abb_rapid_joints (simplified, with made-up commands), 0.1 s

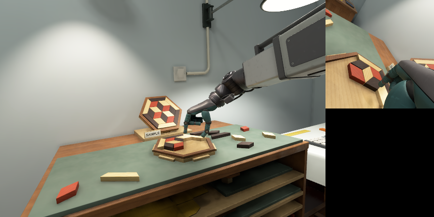R joints 24 77 99 48 -60 -79, 675 -125 899, 15 11 -98, 78 59 18, 30, tips 15 13 122, 16 81 123, 6 35 82, -8 30 74, -18 31 66. Torso joints 700. Base. Camera 223 323 1077, 82 -56 -13, -57 -82 -6
MoveAbsJ [23.5,77.5,98.8,48.1,-60.2,-79.2], v10, fine, tool0;
g_MoveTo 30.4;
Set_thumb [15.5,12.8,121.8];
Set_index [15.6,81.2,122.7];
Set_middle [6.0,35.2,82.1];
Set_ring [-8.4,29.5,74.4];
Set_little [-17.7,31.0,65.5];
Set_torso [700.0];
Set_base [0.0,0.0,0.0];

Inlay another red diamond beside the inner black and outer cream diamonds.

MoveAbsJ [27.3,77.9,105.7,45.8,-58.7,-75.7], v300, fine, tool0;
g_MoveTo 31.1;
Set_thumb [15.4,12.2,121.4];
Set_index [14.6,82.1,122.7];
Set_middle [6.0,36.0,85.0];
Set_ring [-8.3,30.4,76.5];
Set_little [-17.7,32.5,70.3];
Set_base [0.2,0.2,0.0];
